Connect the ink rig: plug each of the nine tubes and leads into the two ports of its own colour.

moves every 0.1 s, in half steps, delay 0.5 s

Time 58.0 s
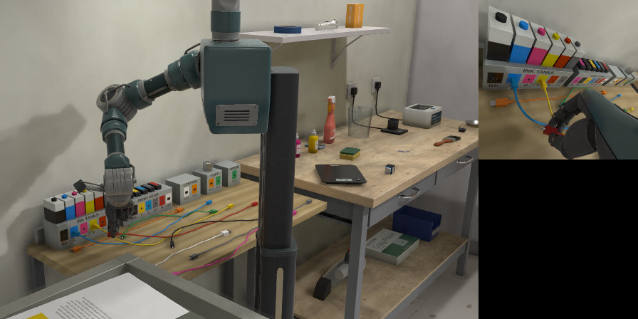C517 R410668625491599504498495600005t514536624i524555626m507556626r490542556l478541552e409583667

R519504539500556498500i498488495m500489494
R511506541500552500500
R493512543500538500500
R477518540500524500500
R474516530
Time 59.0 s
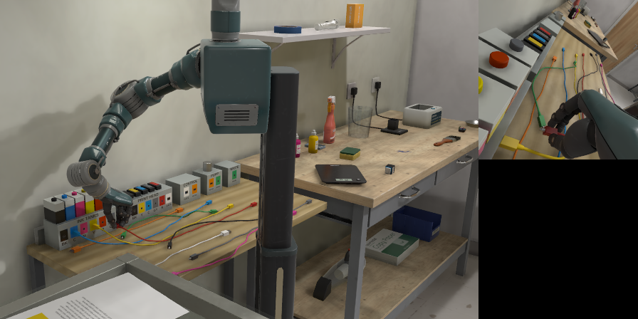C517 R409671645498600509574495567005t514535624i525554625m508556626r490543556l478542551e416584685

R496500502498504500500
R492500505498508498500
R491502509498514498500
R487502513498516498500
R489504511498514498500
R491502509498512498500
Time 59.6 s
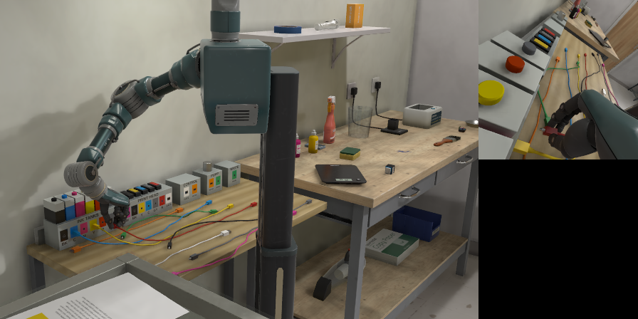C517 R407672646498600509574495567005t514535624i525554625m508556626r490543556l478542551e416583686

R491500509
R491498509
R490498507
R492500507
R494500504
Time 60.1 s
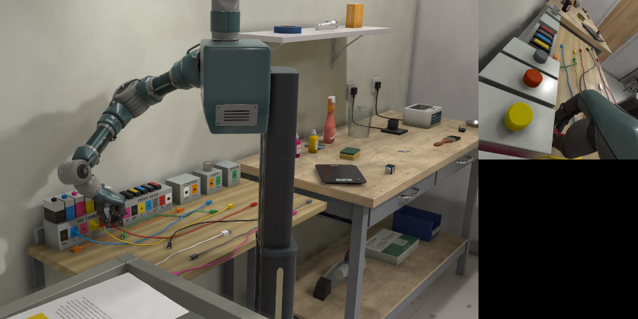C517 R404673649502600507582495556005t514535624i525554625m508556626r490543556l478542551e417583688

R494498504
R494498502t504525491i496489496m498487494
Rt505527489i496487495m498485493
Rt506530487i496486494m498484492
Rt506531486i496484493m497483491
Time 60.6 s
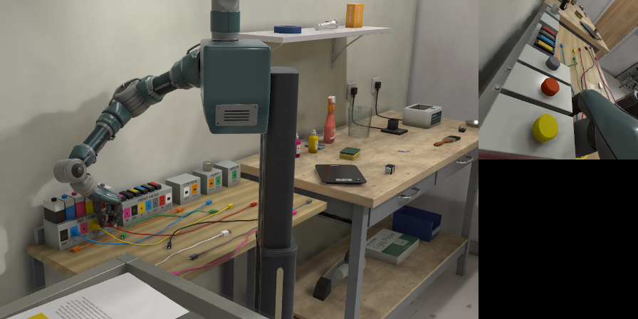C517 R401673651502600506583495556005t513535624i525554625m508556626r490543556l478542551e417583688

hold
R494500500
R492500501
R488498503
R482498505
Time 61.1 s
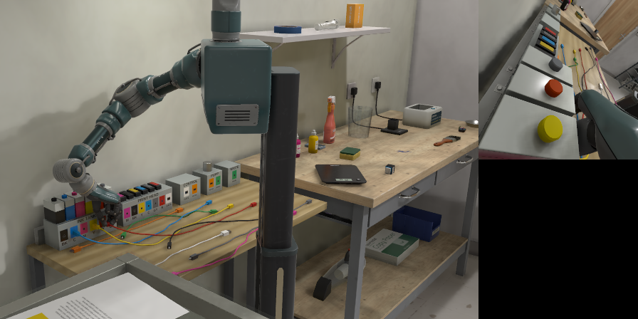C517 R401672651502600506583494556004t513536624i525554626m510557626r490543556l478542551e417583688

R480498505
R479498508
R477498508
hold
hold
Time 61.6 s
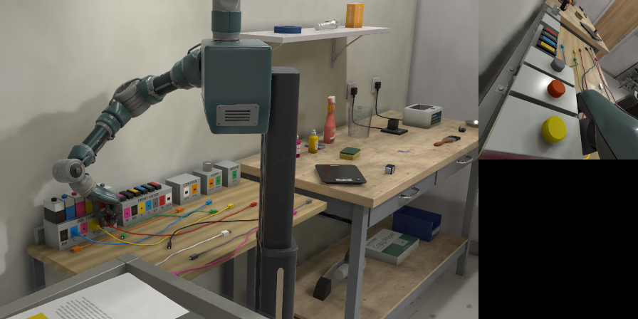C517 R400673652503600506583494556003t512537624i527553626m507557626r490543556l478542551e417583687

R492500501
R502498498
R504498498
hold
hold
